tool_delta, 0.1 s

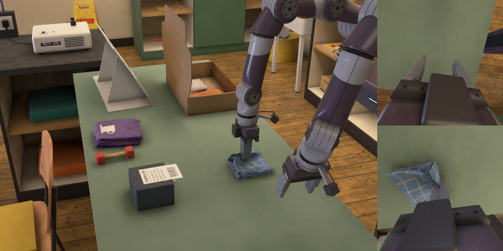R 179 789 1290, 0 100 1, -23 -1 97, 3. L 263 682 950, -10 92 39, 97 1 23, 69. Base. Camera 815, 0 47 89, 100 1 0

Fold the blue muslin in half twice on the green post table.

R499508502500500500503 B500500500
